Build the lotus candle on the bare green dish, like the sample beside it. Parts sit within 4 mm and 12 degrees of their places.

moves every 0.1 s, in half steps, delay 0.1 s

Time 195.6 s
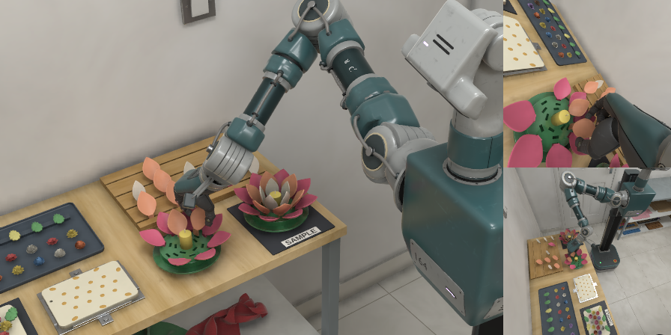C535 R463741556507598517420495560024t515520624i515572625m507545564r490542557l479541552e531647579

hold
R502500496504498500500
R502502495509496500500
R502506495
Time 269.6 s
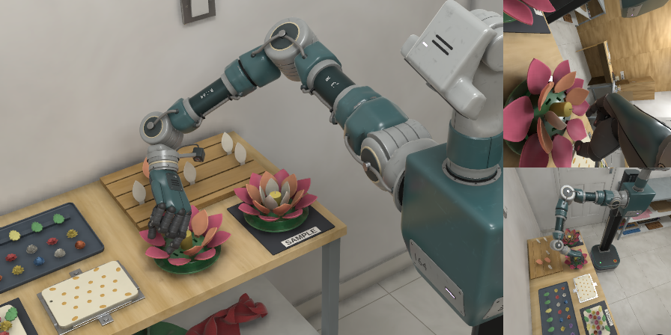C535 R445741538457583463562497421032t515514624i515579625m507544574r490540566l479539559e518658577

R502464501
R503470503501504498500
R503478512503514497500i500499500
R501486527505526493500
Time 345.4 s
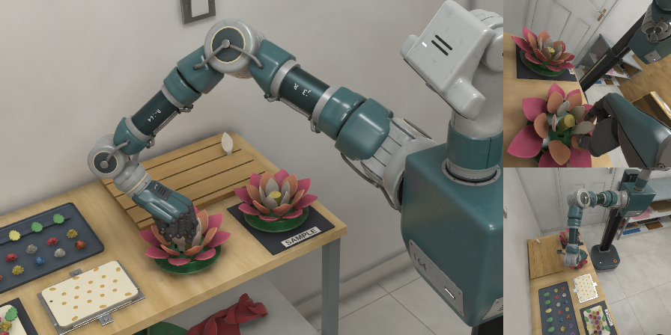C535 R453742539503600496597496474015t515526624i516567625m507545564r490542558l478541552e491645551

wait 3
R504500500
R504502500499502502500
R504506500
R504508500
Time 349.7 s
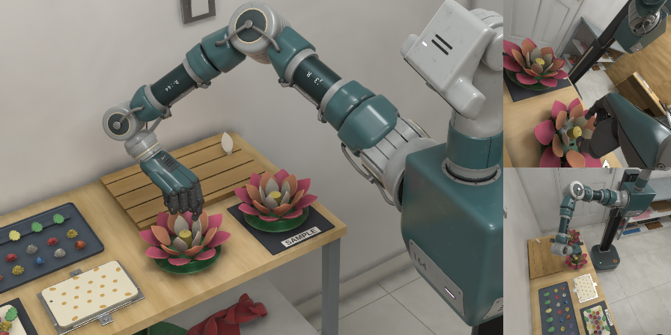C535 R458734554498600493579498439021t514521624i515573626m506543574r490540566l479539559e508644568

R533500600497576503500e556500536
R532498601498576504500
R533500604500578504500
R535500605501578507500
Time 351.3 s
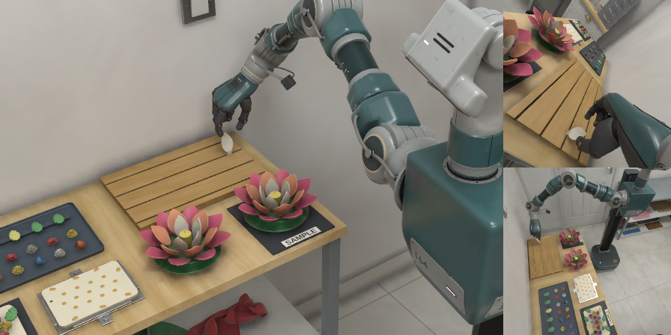C535 R479736631487598516415497448022t514521624i515573626m506543574r490540566l479539559e534641579

hold
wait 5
R499498497
hold
R499500497
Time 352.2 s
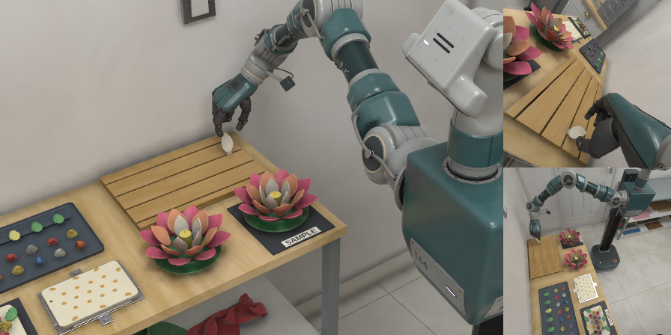C535 R479736631487598517414498449022t514521624i515573626m506543574r490540566l479539559e534641579

hold
hold
hold
R498500499500498500500
R495504507
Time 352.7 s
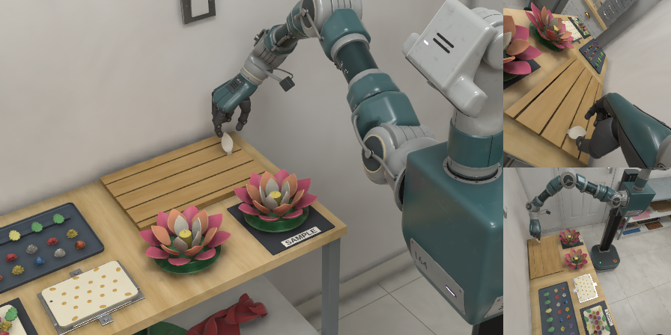C535 R479736631487598517414498448022t514521624i515573626m506543574r490540566l479539559e534641579

R492512509498496499500
R492524509
R494532508501498498500
R497534503
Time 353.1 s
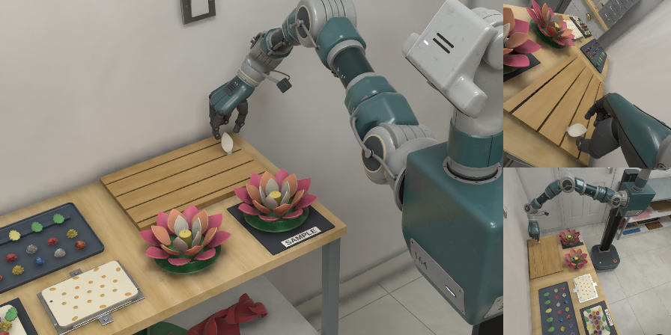C535 R477741634488598516416498446022t514521624i515573626m506543574r490540566l479539559e531649580

R499530497
R502520496
R503510499
hold
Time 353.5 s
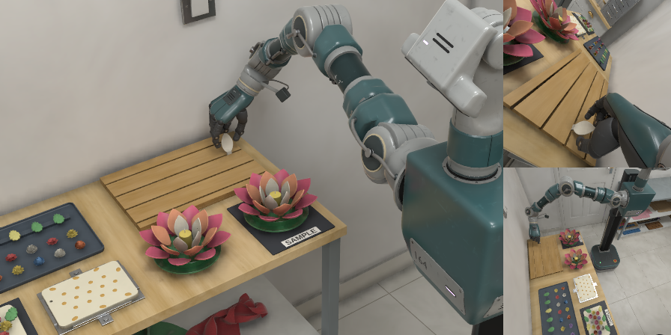C535 R477746634488598516416498446022t514521624i515573626m506543574r490540566l479539559e530652581

R500500496
hold
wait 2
Rt501503500i500496500
Rt501506499i500493499m500500497r500500498l500500498
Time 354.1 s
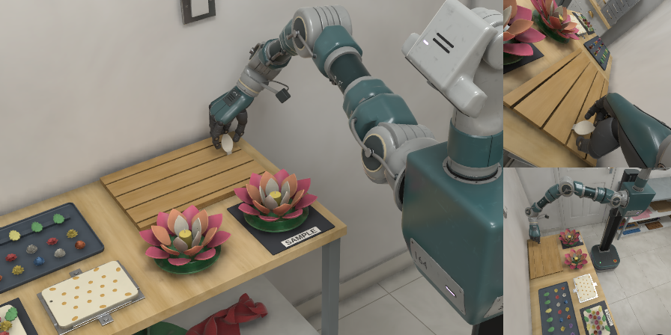C535 R476746634488598516416498446021t514521624i515573626m506543574r490540566l479539559e530652581

R500498496t500504500i499495500m501500500r500500501l500500501
Rt500503500i499496500m500500501r500500501l500500501
Rt500501500i500498499r500500501
Rt501505499i501494498m500500498r500500498l501500498
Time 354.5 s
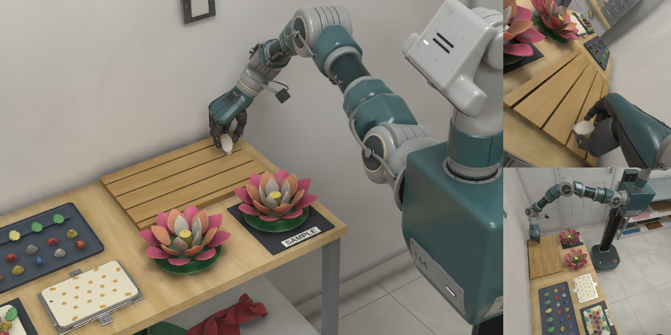C535 R476746634488598516416498446016t515525624i515568626m506543574r490540566l478539559e530652581

Rm500500497r500500497
Rt501507499i501494499m500500497r500500497l501500497
R502498495505500504500t500506499m500500497r500500497l500500497
R505496493510500507500m500500497r500500497
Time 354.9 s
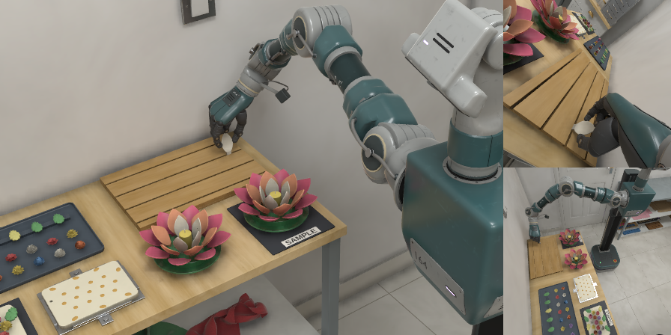C535 R476746634487598517416498446014t515526624i515567625m506543571r490540563l479539557e531652581

R506492492508500506500m500500497r500500497l500500498
R503490493507500505500m500500497r500500497l500501498
R502492496
Rm500501497r500501498l500501498
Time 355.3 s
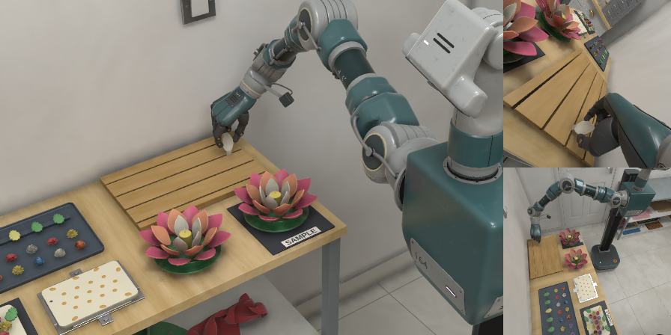C535 R477745633483596523416498446014t515526624i516567625m506543567r490540559l479540554e533648581

hold
hold
Rr499501499
hold
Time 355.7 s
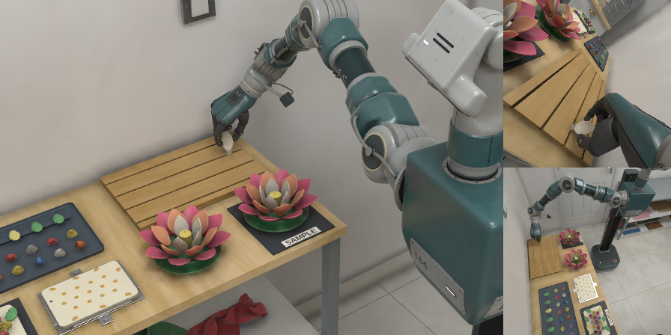C535 R477744633483596523416498446015t515526624i516567625m506544565r490541558l478541552e533648581

hold
hold
R501496498
R501492498
R501488498
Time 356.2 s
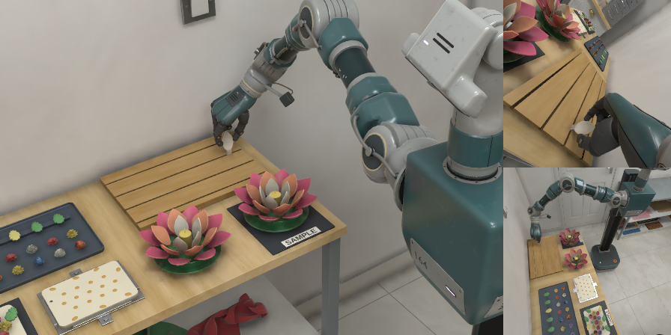C535 R477744634483596523416498446015t515526624i516567625m506544565r490542557l478541552e533647581

R502482496
R502476496
R501470498
R499468497
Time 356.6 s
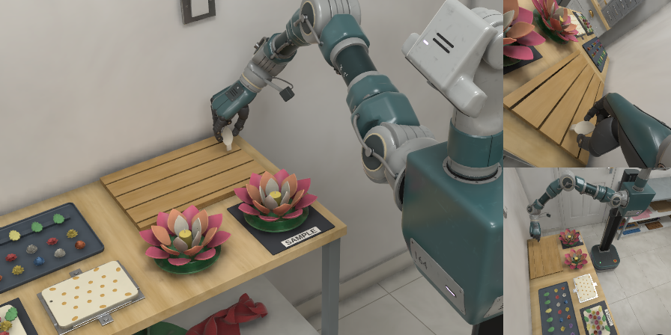C535 R477739633483596523416498446015t515526624i516567625m506544565r490542557l478541552e534644580

R502464496
R502462496
R502462496
R500464496498498499500
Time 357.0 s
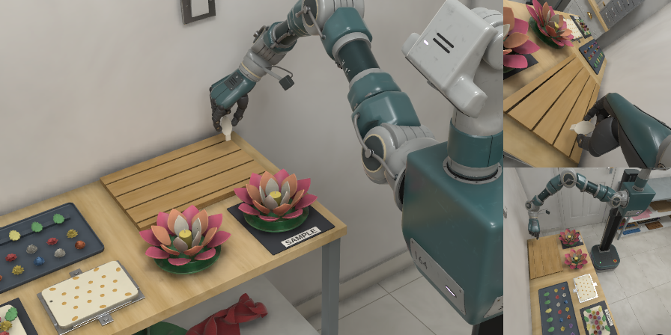C535 R477732633483596523416498446015t515526624i516567625m506544565r490542557l478541552e535639578

R496472483498494499500
R490478467500490500500
R485486441500480500500
R476492415498472499500
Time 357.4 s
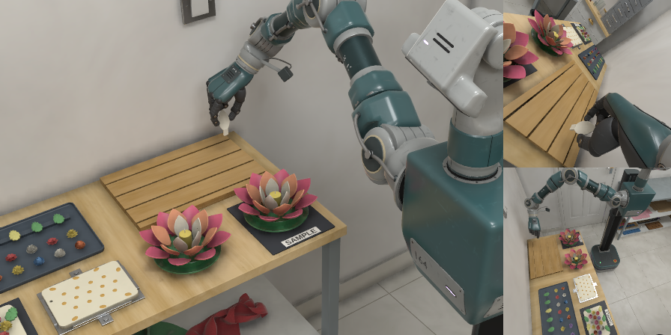C535 R475727626482596521421498439015t515526624i516567625m506544565r490542557l478541552e536634576

R468496394496464498500
R465498382496458498500
R463498376496456498500
R463498375497456497500e470488483
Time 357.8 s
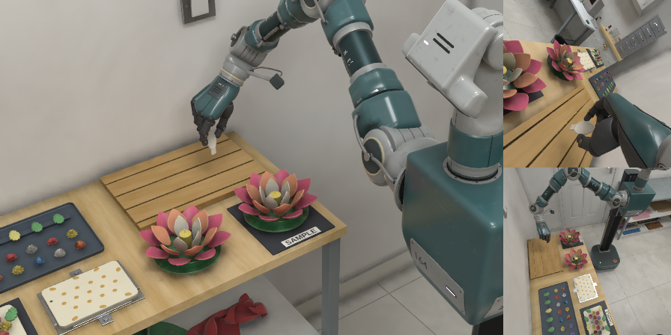C535 R467727602478597513442498418015t515526624i516567625m506544565r490542557l478541552e534629572

R463498375497456497500e465490480
R463500376497456497500
R463500376497458497500
R463498376496458498500
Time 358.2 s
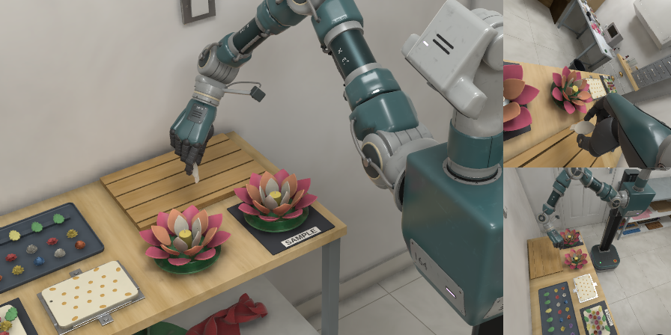C535 R458727575479598504472498404015t515526624i516567625m506544565r490542557l478541552e526626567

R463498381498458499500
R466500389499460497500
R475502408499468497500
R482502431498476499500
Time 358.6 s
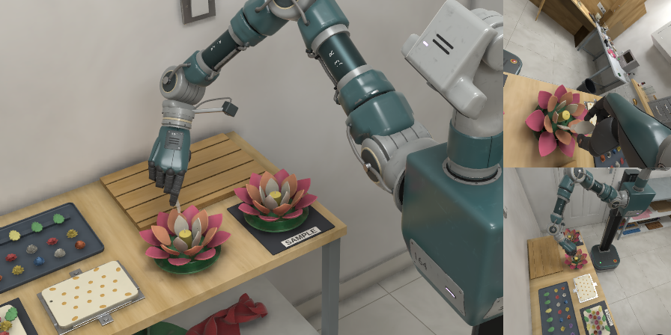C535 R450727551480598498500498400015t515526624i516567625m506544565r490542557l478541552e518627564

R490504458498486499500
R495504481500494500500
hold
R503498497
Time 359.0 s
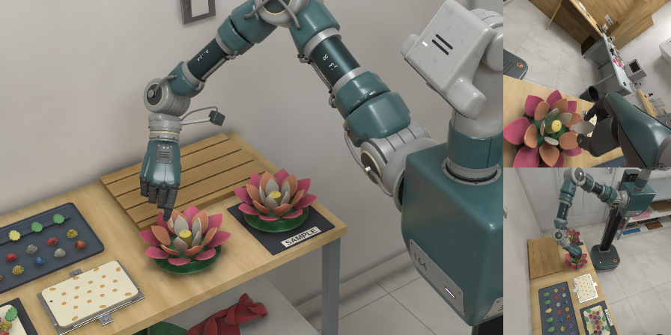C535 R448728545481598496507498400015t515526624i516567625m506544565r490542557l478541552e515628563

hold
hold
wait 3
R504498500
hold
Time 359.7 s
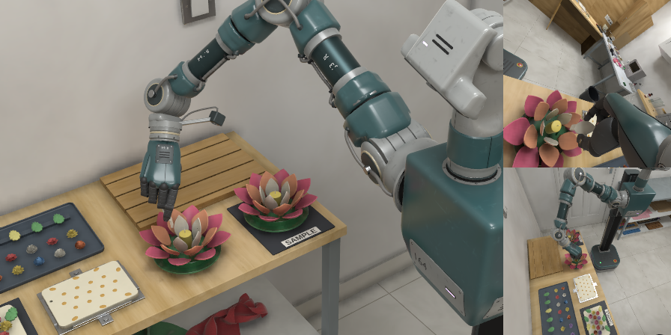C535 R449728545481598496507498400015t515526624i516567625m506544565r490542557l478541552e515628563

hold
hold
R502502501e492506499
R501506503
R501516503502500496500
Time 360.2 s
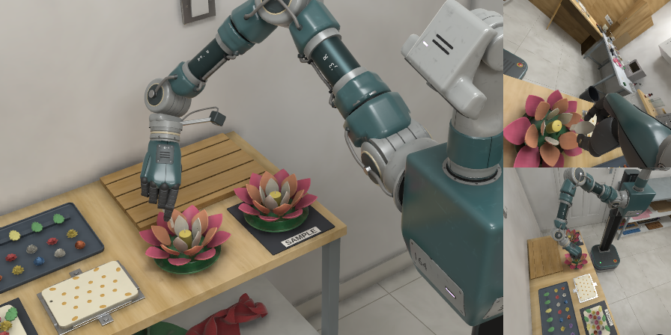C535 R448729545481598496507498400015t515526624i516567625m506544565r490542557l478541552e514629562

R500526504504500495500
R498536504503502497500
R501540503t501507498r500501500
R502538501
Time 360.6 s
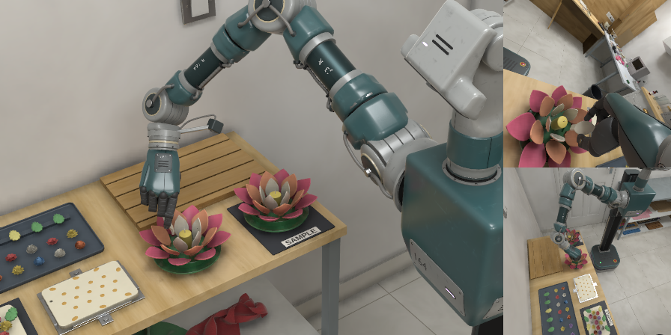C535 R448736546483599498506499400015t515526624i516567625m506544565r490542557l478541552e511633563

R503532499500500500500
R503520497
R503508497
hold
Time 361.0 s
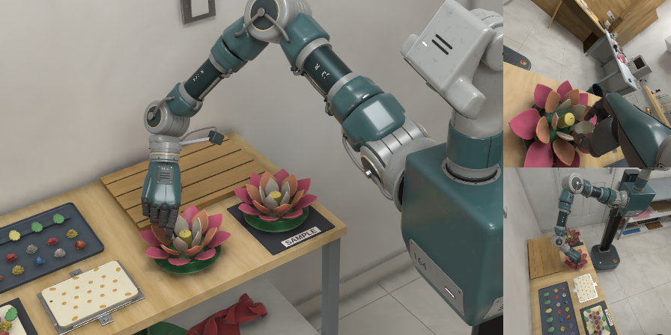C535 R448741546483599498506499400014t515526624i516567625m506544565r490542558l478541552e510637565

hold
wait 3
R503500499
R503502497499498502500
R503506497
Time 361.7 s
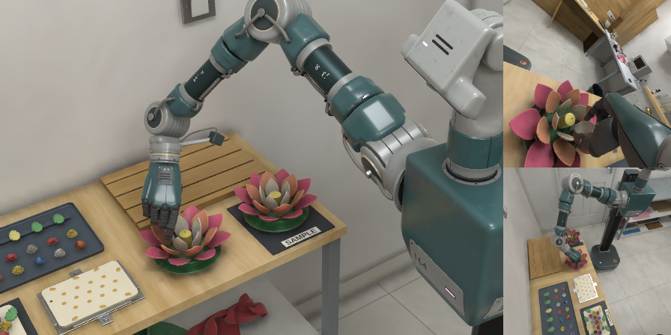C535 R448742546483599498506499400014t515526624i516567625m506544565r490542558l478541552e510637565

R504510500
hold
R503502499
hold
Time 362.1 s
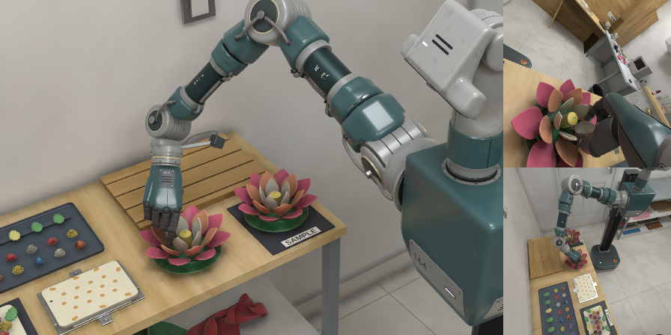C535 R448743546483598498507499400014t515526624i516567625m506544565r490542558l478541552e509638565

hold
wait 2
R503500499
R503502499
R503502499
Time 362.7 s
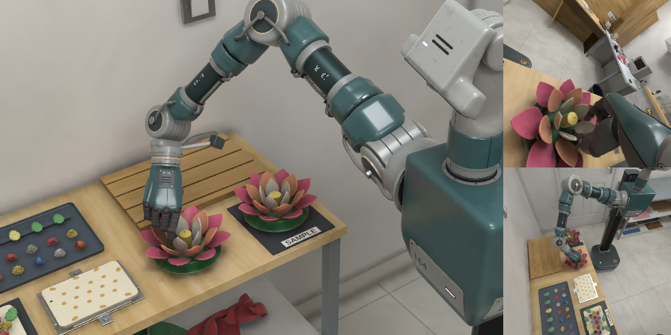C535 R448744546483598498506499400014t515526624i516567625m506544565r490542558l478541552e509639565

Rt500503500i500497500
R503500497t499500500i500499500
Rt500499500i500501500
Rt500498500i500502500
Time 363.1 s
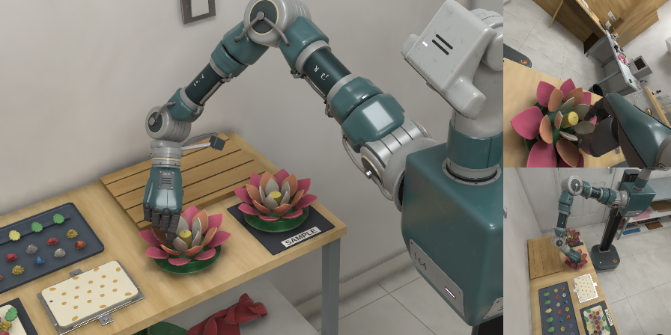C535 R448744546483598498506499400016t515525624i515568625m506544565r490542558l478541552e509639566

hold
hold
Ri500501500m500500502r500499502l500500501
Rt500499500m500499505r500498503
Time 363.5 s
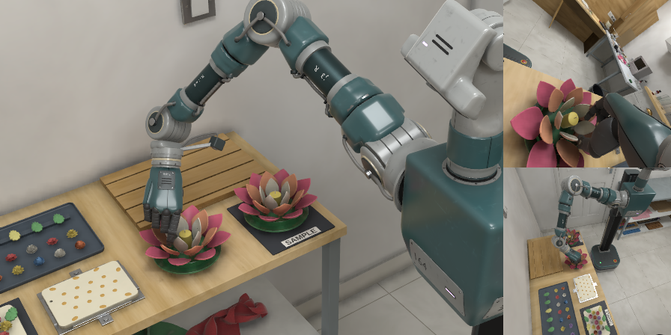C535 R448744546483598498507499400018t515524624i515570626m506544565r490542558l478541553e509639566

Rt500498500i500501500m500499507r500497504l501497503
Ri500501500m500500506r500498504l501497503
Rm500500504r500500502l501498503
Rr500500502
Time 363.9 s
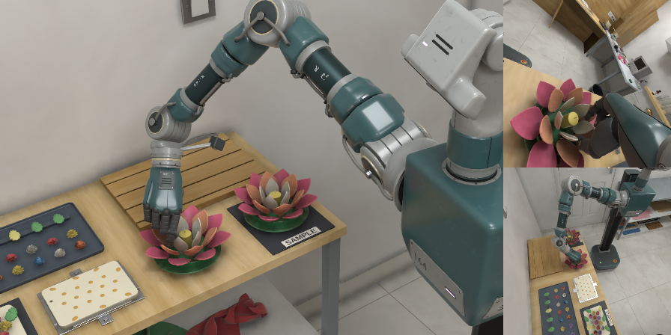C535 R448744546483598498507499400020t515522624i515572626m506543573r490539563l479538556e509639566

Rm500500502r500500502l500500502
Rr500500502
hold
Rr500501501l500501501
Rr500501501
hold
Rr500500501l500501501
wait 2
R503496499
R503492499
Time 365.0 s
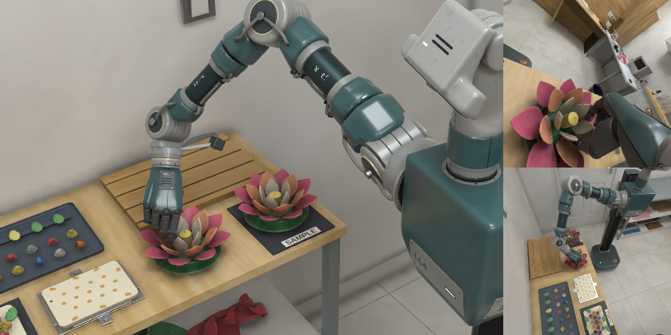C535 R448744546483598498507499400020t515522624i515572626m506543574r490540566l478539560e509639565

R503482499
R503472499
R504462500
R504456500
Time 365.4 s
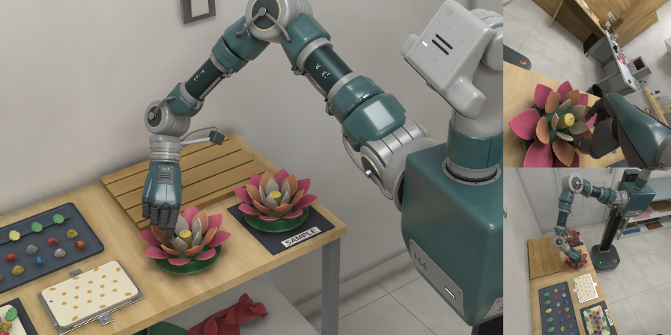C535 R448740546483598498507499400020t515522624i515572626m506543574r490540566l478539560e510637565

R503454497502496501500
R503454497502492501500t500497501i500503500
R506452496500486500500t500491501i500509500e502478486
R508450497499478502500t500486500i499513500e501480487
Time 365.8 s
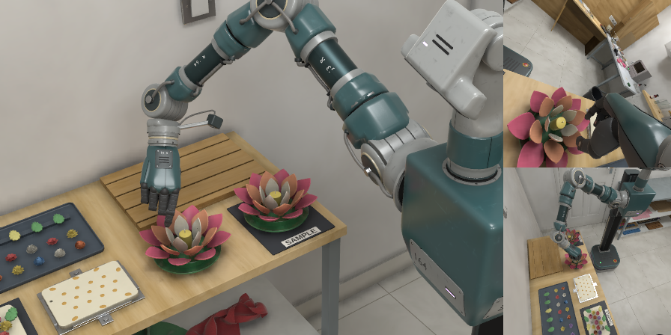C535 R448730546482598498511500401023t515521624i515573626m506543574r490540566l478539560e512630563

R511446494499472502500t500483500i499516500
R511442494499470502500t500485500i500514500
R509442495500468504500
R509446495500470504500
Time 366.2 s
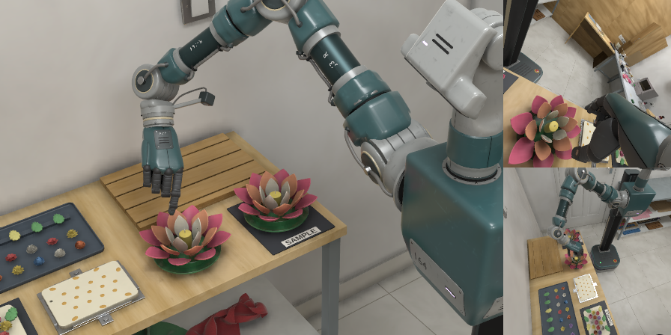C535 R450717545481598493534500406053t515501625i515593626m506543574r490540566l478539560e514624559

R509456495499476502500
R507468494500482500500
R506480496500490500500
R505490498500494500500
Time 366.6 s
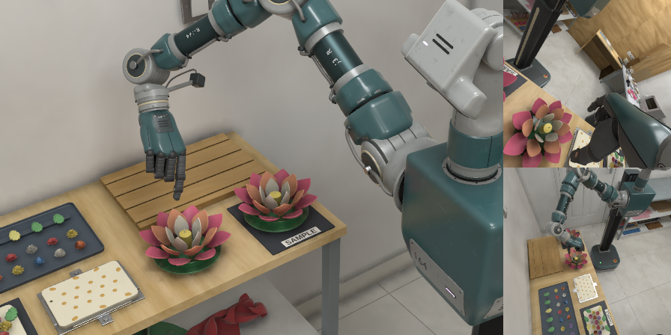C535 R451710544481598491547500412054t515499625i515594626m506543574r490540566l478539560e515622558

hold
hold
hold
hold
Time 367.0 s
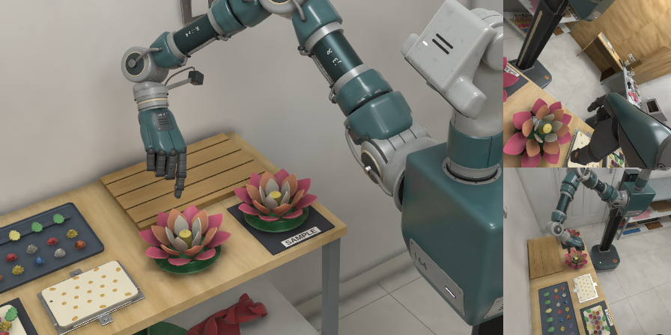C535 R451709544482598490548500412054t515499625i515594626m506543574r490540566l478539560e515622558

R503498499
hold
hold
hold
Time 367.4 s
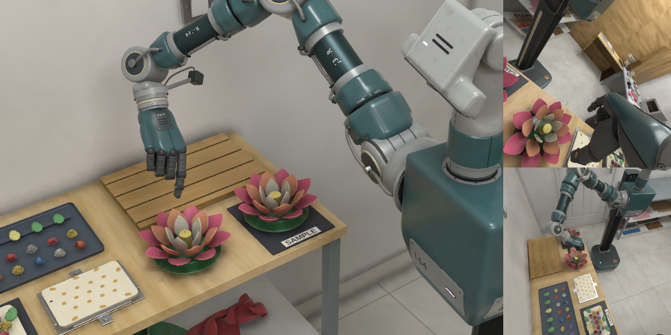C535 R451709544482598490548500412054t515499625i515594626m506543574r490540566l478539560e515622558

hold
hold
hold
hold
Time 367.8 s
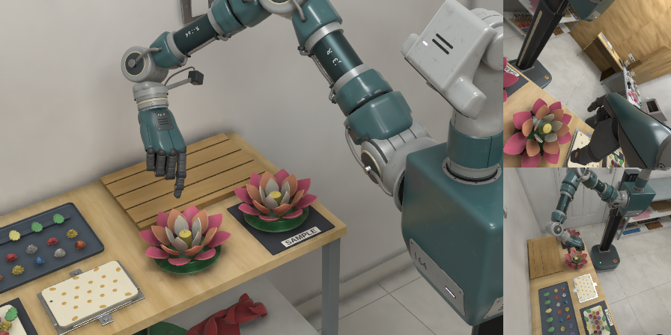C535 R451709544482598490548500412054t515499625i515594626m506543574r490540566l478539560e515622558

done
